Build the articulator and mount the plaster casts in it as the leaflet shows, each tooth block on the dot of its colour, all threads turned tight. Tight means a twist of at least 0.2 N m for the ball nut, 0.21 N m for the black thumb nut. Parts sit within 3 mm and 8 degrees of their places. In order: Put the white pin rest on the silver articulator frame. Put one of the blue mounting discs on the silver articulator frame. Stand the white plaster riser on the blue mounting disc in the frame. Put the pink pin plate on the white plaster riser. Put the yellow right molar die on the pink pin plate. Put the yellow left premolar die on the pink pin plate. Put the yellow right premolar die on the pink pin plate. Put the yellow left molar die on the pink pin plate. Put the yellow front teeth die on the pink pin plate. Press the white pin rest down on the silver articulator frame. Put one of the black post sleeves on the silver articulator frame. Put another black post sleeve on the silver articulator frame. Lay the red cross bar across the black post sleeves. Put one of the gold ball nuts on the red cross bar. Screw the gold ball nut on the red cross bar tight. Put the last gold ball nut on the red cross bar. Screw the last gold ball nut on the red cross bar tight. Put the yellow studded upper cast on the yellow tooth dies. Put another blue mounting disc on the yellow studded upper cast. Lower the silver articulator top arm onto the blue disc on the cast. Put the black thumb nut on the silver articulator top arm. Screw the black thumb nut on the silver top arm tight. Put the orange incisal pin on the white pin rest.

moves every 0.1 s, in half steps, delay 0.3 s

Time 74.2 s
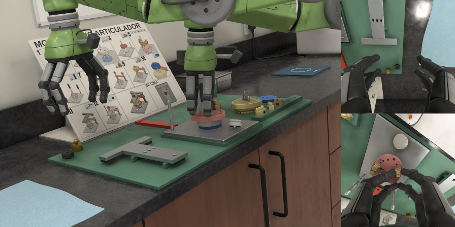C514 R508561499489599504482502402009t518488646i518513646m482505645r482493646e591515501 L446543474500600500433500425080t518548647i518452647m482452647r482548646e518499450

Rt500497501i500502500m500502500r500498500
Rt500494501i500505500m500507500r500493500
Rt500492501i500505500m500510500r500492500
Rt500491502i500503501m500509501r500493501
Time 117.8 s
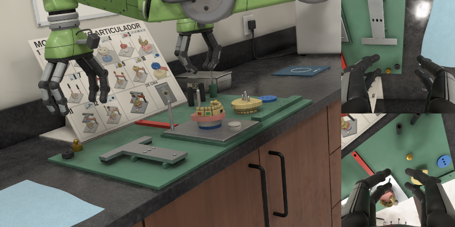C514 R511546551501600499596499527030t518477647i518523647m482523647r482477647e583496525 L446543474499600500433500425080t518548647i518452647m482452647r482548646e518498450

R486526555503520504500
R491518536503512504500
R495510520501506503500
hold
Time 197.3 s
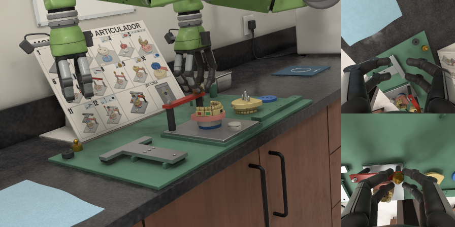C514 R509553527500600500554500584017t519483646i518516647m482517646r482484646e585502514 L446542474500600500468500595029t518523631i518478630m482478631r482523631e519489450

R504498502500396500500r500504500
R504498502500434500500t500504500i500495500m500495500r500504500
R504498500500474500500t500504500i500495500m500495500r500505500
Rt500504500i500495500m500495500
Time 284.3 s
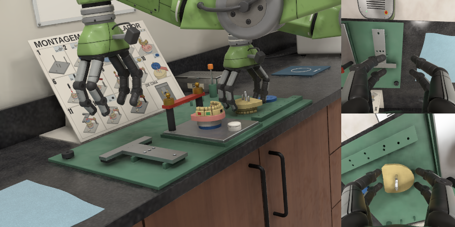C514 R539570539499600500411499454073t518456647i518545647m482544647r482455647e602520495 L466542456500600500434500425053t518535646i518465647m482465647r482535647e531504421

Rt500505500i500495500m500495500r500505500
Rt500505500i500495500m500495500r500500499
Rt500501500i500499500m500499500r500501500
Rt500505499i500492499m500492499r500509499
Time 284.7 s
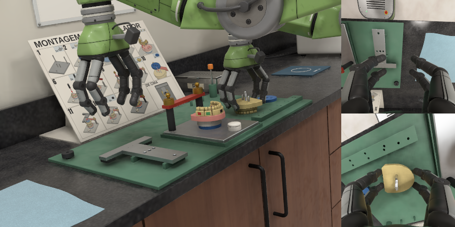C514 R539570539499600500411499454064t518459647i518539647m482539647r482460647e602520495 L467542456500600500434500425053t518535646i518465647m482465647r482535647e531504421

Rt500511498i500484497m500484497r500518497
Rt500516498i500478496m500478496r500523496
Rt500515498i500479496
Rm500479496
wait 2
R501482498
R501466498500496500500
R496460491500486500500
R491462482500472500500
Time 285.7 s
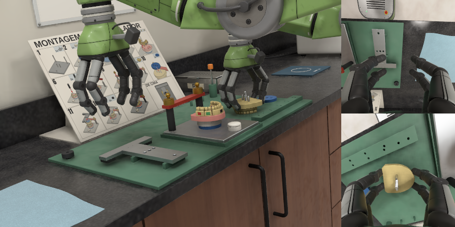C514 R539570539499600500411499454059t518462647i518537646m482537646r482462646e602520495 L467542456500600500434500425053t518535646i518465647m482465647r482535647e531504421

R483462471500456500500
R476464463500446500500
R473464460500438500500
R473464460500436500500
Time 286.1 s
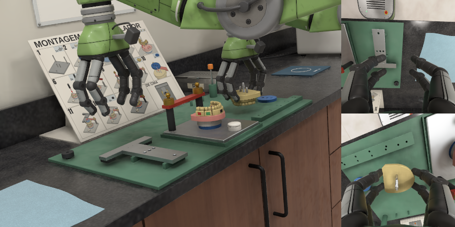C514 R538563538499600500417499445059t518462647i518537646m482537646r482462646e601517495 L467542456500600500434500425053t518535646i518465647m482465647r482535647e531504421

R473464460500436500500
R473466460500436500500
R473466460500438500500
R473466460500438500500
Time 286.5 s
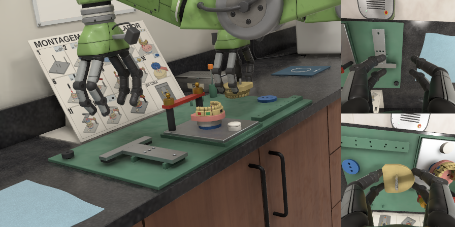C514 R532555529499600500452500412059t518462647i518537646m482537646r482462646e598510493 L466542456500600500434500425053t518535646i518465647m482465647r482535647e531504421

R473470460499436502500
R473476460499436502500
R473484460500438500500
R473494460500438500500
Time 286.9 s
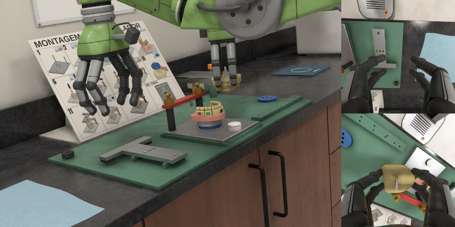C514 R525548520499600500497500400059t518462647i518537646m482537646r482462646e595504492 L466542456500600500434500425053t518535646i518465647m482465647r482535647e531504421

R475504461500438500500e484484492 Le497502501
R476510463499440502500e484490492
R479512467499448502500e486494493 Le497502501
R482514473499458502500
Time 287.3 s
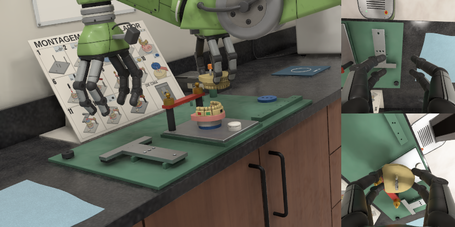C514 R519546512500600500542500409059t518462647i518537646m482537646r482462646e591501490 L466542456500600500434500425053t518535646i518465647m482465647r482535647e531504421

R489508481499470502500
R495506488500480500500
hold
hold
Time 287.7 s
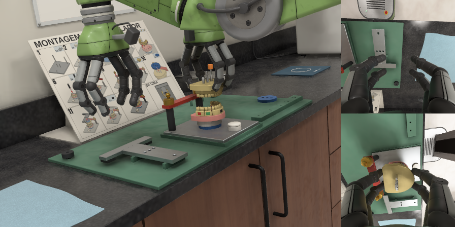C514 R514548506500600499569500428059t518462647i518537646m482537646r482462646e589500489 L466542456500600500434500425053t518535646i518465647m482465647r482535647e531504421

R503498499499500502500
hold
hold
hold
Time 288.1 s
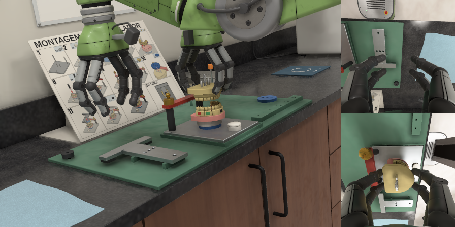C514 R513549505500600499576499435059t518462647i518537646m482537646r482462646e588500488 L466542456500600500434500425053t518535646i518465647m482465647r482535647e531504421

R503504499500502500500
R502512501
R502516501501502498500
R504516500
hold
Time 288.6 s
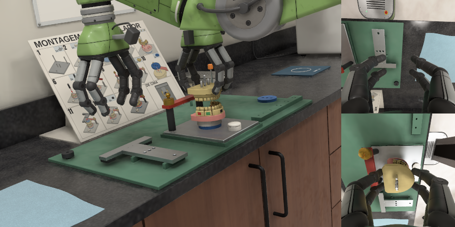C514 R513550504500600499575500434059t518462647i518537646m482537646r482462646e588501488 L466542456500600500434500425053t518535646i518465647m482465647r482535647e531504421

hold
hold
hold
hold
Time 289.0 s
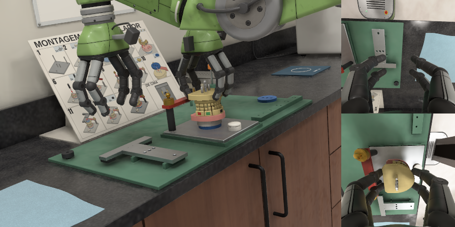C514 R513553504501600499575499434059t518462647i518537646m482537646r482462646e588502488 L466542456500600500434500425053t518535646i518465647m482465647r482535647e531504421

R502500501
R504500502
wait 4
R503502499t500507499i500490499m500489499r500511499
Rt501500500i500499500m500499500r500501500
Rt500499500i500501500m500501500r500499500
Rt500498500i500501500m500501500r500499500
Rt500498500i500502500m500502500r500498500
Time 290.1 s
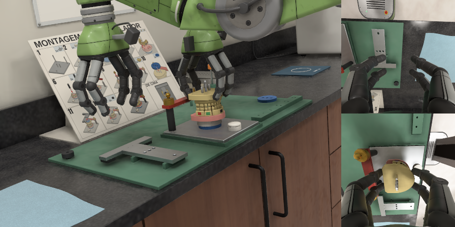C514 R513553505500600500575499434061t519461647i518538647m482539647r482461646e588502488 L467542456500600500434500425053t518535646i518465647m482465647r482535647e531504421

Rt500498500i500502500m500502500r500498500
Rt500492500i500510500m500509500r500491500
Rt500493500i500509500m500508500r500493500
Ri500507500
Rm500502500
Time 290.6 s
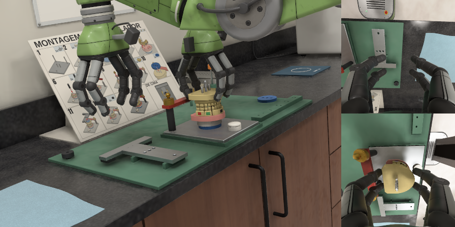C514 R513553505501600499575499434065t519459647i518540647m482540646r482459646e588502488 L466542456500600500434500425053t518535646i518465647m482465647r482535647e531504421

hold
hold
R503482499
R504466500
R504464500
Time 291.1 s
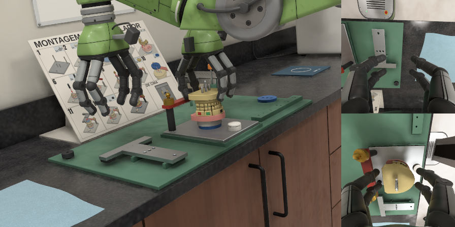C514 R514553505501600499575499434080t519452647i518548647m482548647r482452646e588502488 L466542456500600500434500425053t518535646i518465647m482465647r482535647e531504421

R503472499
R502482501
hold
R502498501
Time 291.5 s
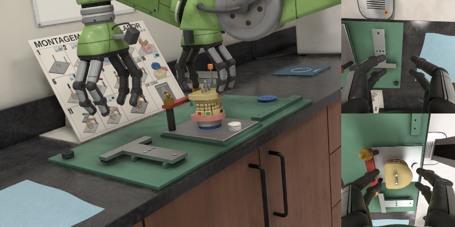C514 R514548505500600500575499434080t519452647i518548647m482548647r482452646e588499488 L466542456500600500434500425053t518535646i518465647m482465647r482535647e531504421

hold
hold
Rt500496501i500504501m500504501r500496501
Rt500488502i500512502m500512502r500487502
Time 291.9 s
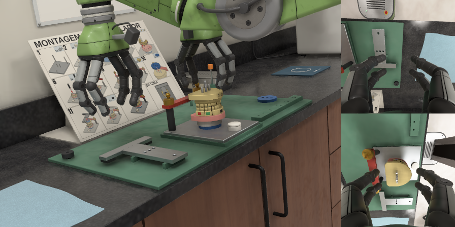C514 R514546505501600499575499434080t519452647i518548647m482548647r482452646e587498489 L466542456500600500434500425053t518535646i518465647m482465647r482535647e531504421

Rt500479501i500520501m500520501r500479501
Rt500481499i500521499m500521499r500479499
Rt500488499m500515498r500486498
Rt500492499
Rt500496499
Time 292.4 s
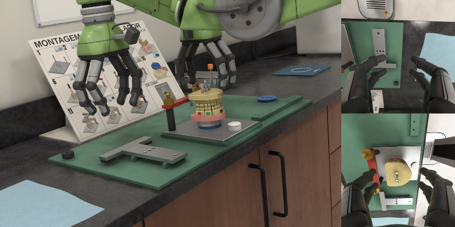C514 R514546505501600499575499434104t519440648i518560649m482559648r482440648e587498489 L466542456500600500434500425053t518535646i518465647m482465647r482535647e531504421

Rt500499500r500499500
R504498500t500504500i500498500m500497500r500503500
R508494506500506500500t500509500i500492500m500491500r500509500
R513488513500512500500t500512500i500489500m500488500r500512500
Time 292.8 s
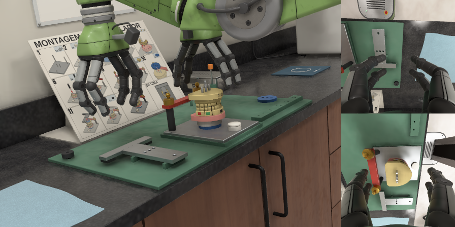C514 R514546505501600499575499434126t519425647i518573647m482574647r482426646e587498489 L466542456500600500434500425053t518535646i518465647m482465647r482535647e531504421

R522482527499520502500t500510500i500489500m500489500r500511500e512506508
R532482538500528500500t500508500i500490500m500489500r500511500e517508511
R540488549500536500500t500506500i500490500m500489500r500512500e518512513
R545496554500542500500t500505500i500490500m500489500r500512500
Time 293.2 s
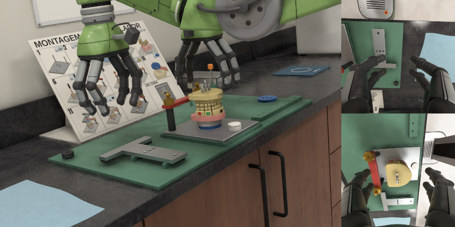C514 R515545507500600499571499429112t519436647i518564647m482564647r482437647e589499489 L466542456500600500434500425053t518535646i518465647m482465647r482535647e531504421

R547512557500546500500t500506500i500490500m500489500r500512500
R548522560501546498500t500507500i500490499m500489496r500512495
R548530560501546498500t500508500i500490495m500488492r500512490
R547532559500546500500t500508500i500489490m500488487r500511487
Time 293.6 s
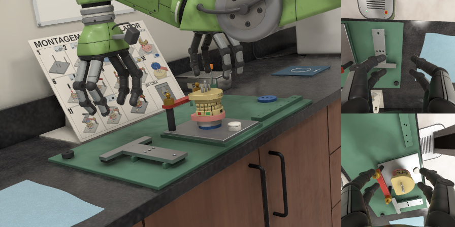C514 R522543516499600499553499415094t519443647i518554647m482552647r482448647e593501491 L466542456500600500434500425053t518535646i518465647m482465647r482535647e531505421

R547534559500546500500t500508496i500491489m500495493r500504493
R547534559501544498500t500509493i500496494m500497494r500502495
R546534556503544499500t500509490i500497494m500499497
R546534556503544499500t500505493r500501498
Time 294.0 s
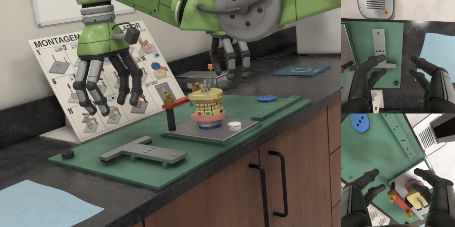C514 R533550530499600499517499401068t519454647i518538640m482535637r482466636e599507494 L466542456500600500434500425053t518535646i518465647m482465647r482535647e531505421

R547534557500544500500t500504494
R545532558500544500500t500503495
R545532558503544499500t500503500i500497499m500497499r500503499
R544532555503544499500t500504501i500492497m500492497r500508497
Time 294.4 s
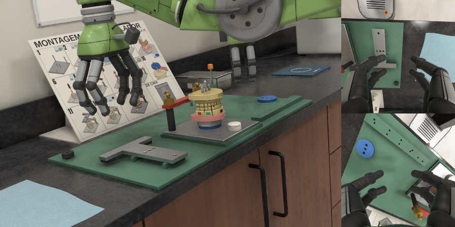C514 R542557542499600499484499401054t519464637i518534633m482533633r482467633e602513497 L467542456500600500434500425053t518535646i518465647m482465647r482535647e531505421

R542530550502540501500t500500499i500501500m500501500r500499500
R538526546502536501500t500500497i500503501m500503501r500497501
R530522538500530500500
R523516530501522498500
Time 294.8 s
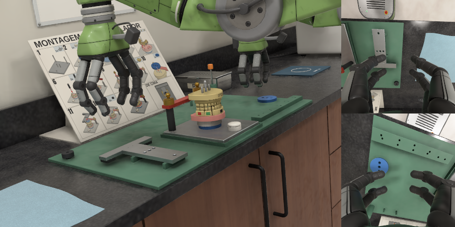C514 R550563553499600499457499410048t519467636i518531632m482531632r482469632e604516499 L467542456500600500434500425053t518535646i518465647m482465647r482535647e531505421

R517510520501516498500
R512506513502512501500
R507504504
R504500500
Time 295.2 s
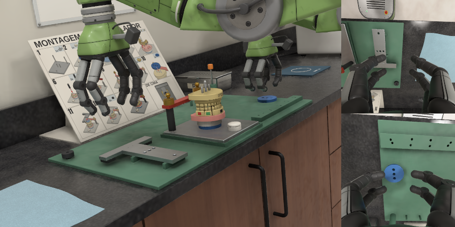C514 R557568562499600499438499422050t519467633i518533633m482533633r482467633e605519502 L467542456500600500434500425053t518535646i518465647m482465647r482535647e531505421

hold
hold
hold
hold
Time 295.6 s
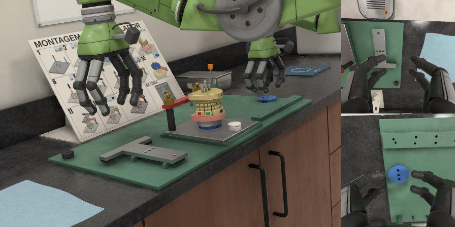C514 R558569564499600500434499425051t519467633i518534633m482534633r482467633e605519503 L467542456500600500434500425053t518535646i518465647m482465647r482535647e531505421

hold
R499498497
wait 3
R502512496
R500524496501500498500e499502497
R502530496
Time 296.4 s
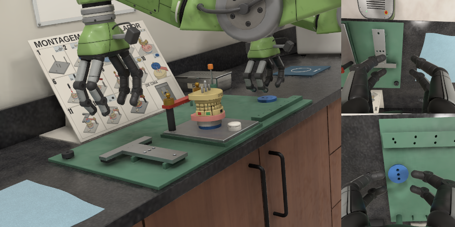C514 R558569563499600500434499425051t519467633i518534633m482534633r482467633e605519503 L467542456500600500434500425053t518535646i518465647m482465647r482535647e531505421

R501530498
R504530497
R501522498
R501512498
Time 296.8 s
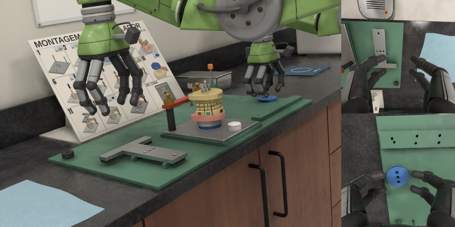C514 R558573563500600500434500425051t519467633i518534633m482534633r482467633e605520502 L467542456500600500434500425053t518535646i518465647m482465647r482535647e531505421

Rt500503498i500497498m500497498r500503498
Rt500505498i500495498m500495498r500505498
Ri500495499
Ri500495500m500495500r500505500
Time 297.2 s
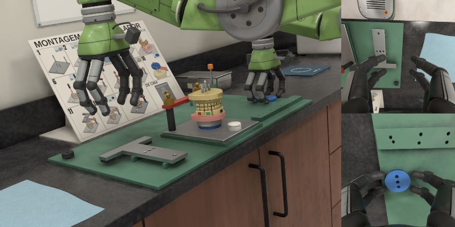C514 R558577563500600501434500425051t519467633i518533632m482533632r482466632e605521502 L467542455500600500434500425053t518535646i518465647m482465647r482535647e531505421

Rt500503500i500495500m500495500r500505500
Rt500507500r500505500
Rt500501500i500500501m500499500r500501500
Rt500503499i500497499m500497499r500503499
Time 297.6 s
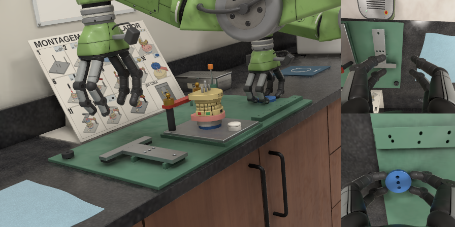C514 R558578563500600500434500425042t519471631i518530630m482529630r482471630e605522502 L466542456500600500434500425053t518535646i518465647m482465647r482535647e531505421

Rt500503498i500494498m500494498r500505498
hold
Rr500504499
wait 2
R503486499
R502470496500498500500
R488456483500488500500
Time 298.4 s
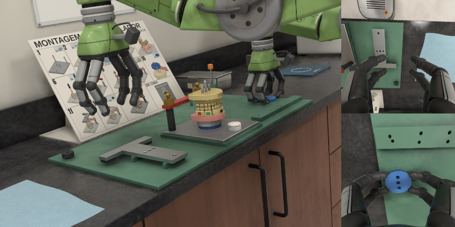C514 R558578563500600501434500425040t519472630i518529630m482528630r482473630e605522502 L467542456500600500434500425053t518535646i518465647m482465647r482535647e531505421

R476454463500476500500
R459452444500460500500
R446452428500450500500
R441450421498444499500
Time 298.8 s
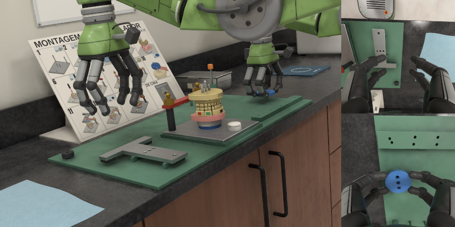C514 R555571559500600501441500420040t519472630i518528630m482528630r482473630e605519501 L467542456500600499434500425053t518535646i518465647m482465647r482535647e531505421

R442450420498442499500
R439450420498442499500
R439450420498442499500
R440450419499442502500
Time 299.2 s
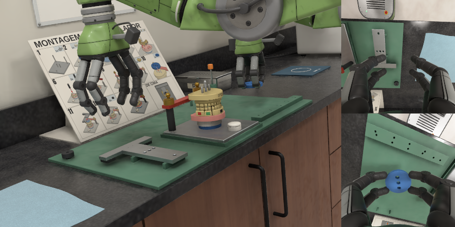C514 R543560544500600501476501403040t519472630i518528630m482528630r482473630e602514496 L467542456500600500434500425053t518535646i518465647m482465647r482535647e531505421

R442450420499442502500
R441450421497444501500
R444454425497446501500
R453464434499452502500
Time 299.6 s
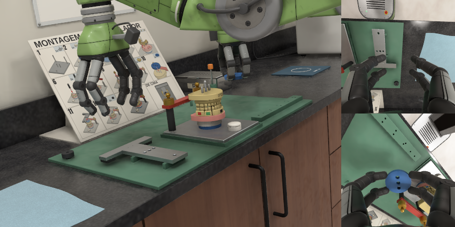C514 R532551529500600501513501401040t519472630i518528630m482528630r482473630e598510494 L466542456500600499434500425053t518535646i518465647m482465647r482535647e531505421

R459474444500458500500
R464490451500464500500
R469508455499468502500
R477514466499476502500e486502493
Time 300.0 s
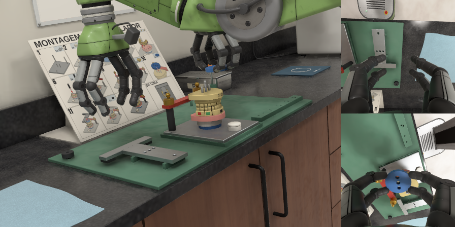C514 R519542513500600501552501415040t519472630i518528630m482528630r482473630e590501491 L466542456500600500434500425053t518535646i518465647m482465647r482535647e531505421

R485510477499484502500e489500495
R493504487499492502500e495500497
Re498502499
hold
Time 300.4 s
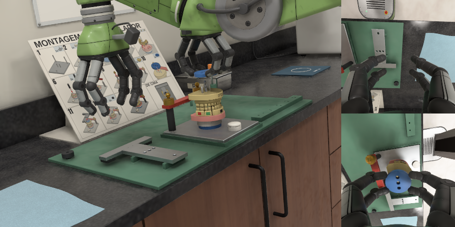C514 R513544505500600501567501426040t519472630i518528630m482528630r482473630e586501489 L466542456500600500434500425053t518535646i518465647m482465647r482535647e531504421

hold
hold
hold
hold
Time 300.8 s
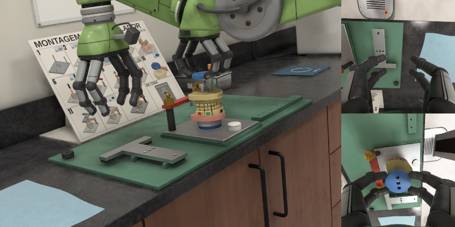C514 R513545505499600500568501426040t519472630i518528630m482528630r482473630e586501489 L466542456500600500434500425053t518535646i518465647m482465647r482535647e531505421

R504500500
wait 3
R504506500
R506512501501498498500
R506516501
R504512502
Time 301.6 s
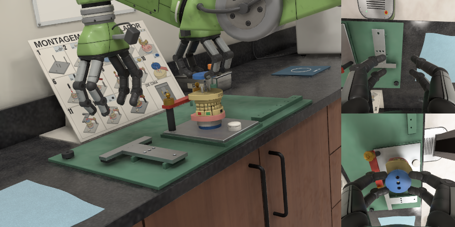C514 R513545505499600500568501426040t519472630i518528630m482528630r482473630e586501489 L466542456500600500434500425053t518535646i518465647m482465647r482535647e531504421

R502508501
hold
hold
hold
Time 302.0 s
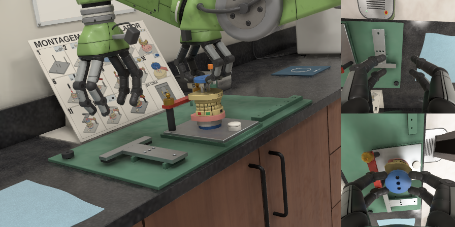C514 R513547505500600501568501427039t519473630i518528630m482528630r482473630e587502489 L467542455500600500434500425053t518535646i518465647m482465647r482535647e531504421

hold
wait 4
R504500500
R504496500
R506496501
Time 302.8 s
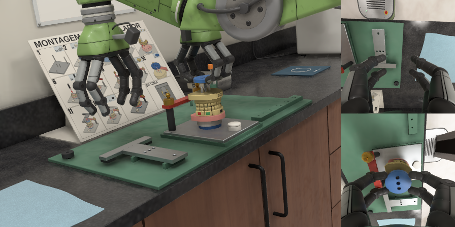C514 R513547505500600501568501427039t519473630i518528630m482528630r482473630e587502489 L467542455500600500434500425053t518535646i518465647m482465647r482535647e531505421

R505496503
hold
R504500500
R504504500
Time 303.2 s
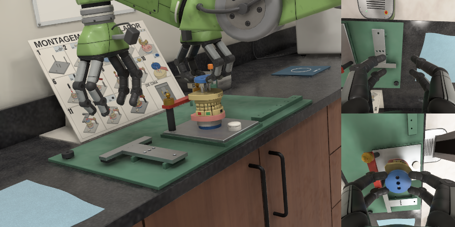C514 R514547505500600501568500427039t519473630i518528630m482528630r482473630e587502489 L466542456500600500434500425053t518535646i518465647m482465647r482535647e531505421

R503504499
R503504499
hold
hold
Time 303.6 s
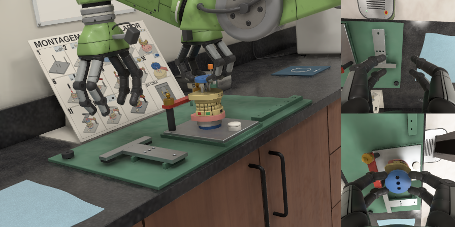C514 R514547506500600501568501427039t519473630i518528630m482527630r482473630e587502489 L467542455500600500434500425053t518535646i518465647m482465647r482535647e531504421

R503500499
R503496499
R502496496
R501496494
hold
R501500498 L503498499
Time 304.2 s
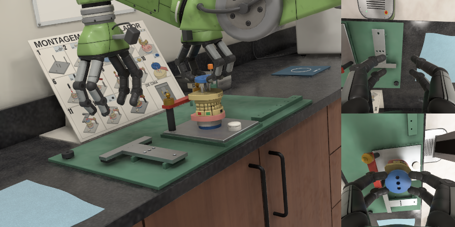C514 R514547505500600501568500427039t519473630i518528630m482528630r482473630e587502489 L466542456500600500434500425053t518535646i518465647m482465647r482535647e531505421

R503504499
R503504499
R504504500i500496499m500496499r500505498
hold
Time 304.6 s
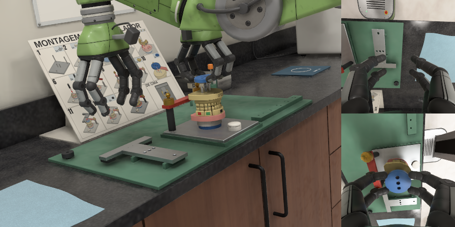C514 R513547505500600501568500427039t519473630i518528630m482528630r482473630e587502488 L466542455500600500434500425053t518535646i518465647m482465647r482535647e531504421

hold
hold
R503498499
R504496500
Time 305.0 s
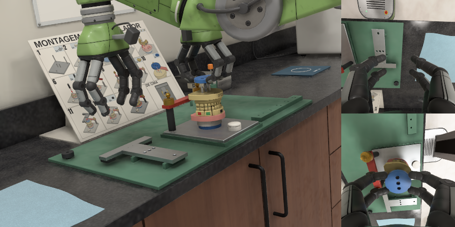C514 R513547505500600501568501427039t519473630i518528630m482528630r482473630e587503488 L466542455500600500434500425053t518535646i518465647m482465647r482535647e531505421

R505496503
hold
hold
R504500500
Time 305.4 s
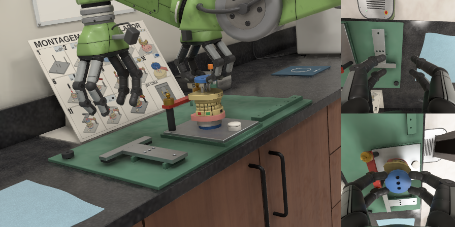C514 R514547505500600501568500427039t519473630i518528630m482528630r482473630e587502488 L466542456500600500434500425053t518535646i518465647m482465647r482535647e531505421

R504504500
R502504501
R502504501
hold
